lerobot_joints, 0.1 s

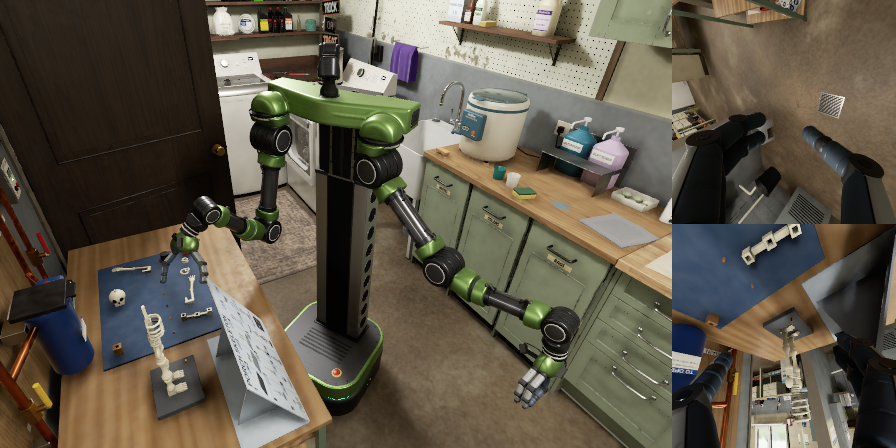R joints 1 6 131 -16 -87 -113, 572 -210 215, 53 35 -78, -50 86 5, 115, tips 0 -67 146, 12 65 147, -12 65 147. L joints 76 45 54 0 -90 -103, 329 834 102, 60 -17 -78, -65 46 -60, 40, tips 0 29 146, 12 -28 147, -12 -28 147. Torso joints 576. Base. Camera 1125 692 1069, -71 -43 -55, -52 85 2
{"right_j1.pos": 1.4, "right_j2.pos": 5.7, "right_j3.pos": 131.1, "right_j4.pos": -15.5, "right_j5.pos": -87.1, "right_j6.pos": -112.6, "right_grip.pos": 91, "right_thumb_x.pos": 0.0, "right_thumb_y.pos": -66.6, "right_thumb_z.pos": 145.6, "right_index_x.pos": 11.5, "right_index_y.pos": 65.2, "right_index_z.pos": 147.0, "right_middle_x.pos": -11.5, "right_middle_y.pos": 65.0, "right_middle_z.pos": 146.8, "left_j1.pos": 75.6, "left_j2.pos": 45.3, "left_j3.pos": 54.3, "left_j4.pos": 0.1, "left_j5.pos": -89.6, "left_j6.pos": -102.9, "left_grip.pos": 32, "left_thumb_x.pos": 0.0, "left_thumb_y.pos": 29.1, "left_thumb_z.pos": 145.7, "left_index_x.pos": 11.5, "left_index_y.pos": -28.1, "left_index_z.pos": 146.9, "left_middle_x.pos": -11.5, "left_middle_y.pos": -27.7, "left_middle_z.pos": 146.7, "t1.pos": 575.6, "forward.pos": 0.0, "left.pos": 0.0, "turn_left.pos": 0.0}

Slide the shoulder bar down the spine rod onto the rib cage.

{"right_j1.pos": -1.3, "right_j2.pos": 6.2, "right_j3.pos": 122.8, "right_j4.pos": -19.7, "right_j5.pos": -86.7, "right_j6.pos": -136.0, "right_grip.pos": 91, "right_thumb_x.pos": 0.0, "right_thumb_y.pos": -66.2, "right_thumb_z.pos": 145.6, "right_index_x.pos": 11.5, "right_index_y.pos": 65.5, "right_index_z.pos": 146.9, "right_middle_x.pos": -11.5, "right_middle_y.pos": 65.3, "right_middle_z.pos": 146.7, "left_j1.pos": 75.6, "left_j2.pos": 45.3, "left_j3.pos": 54.3, "left_j4.pos": 0.1, "left_j5.pos": -89.6, "left_j6.pos": -102.9, "left_grip.pos": 32, "left_thumb_x.pos": 0.0, "left_thumb_y.pos": 28.4, "left_thumb_z.pos": 145.9, "left_index_x.pos": 11.5, "left_index_y.pos": -28.5, "left_index_z.pos": 146.8, "left_middle_x.pos": -11.5, "left_middle_y.pos": -27.4, "left_middle_z.pos": 147.0, "t1.pos": 575.6, "forward.pos": 0.0, "left.pos": 0.0, "turn_left.pos": 0.0}
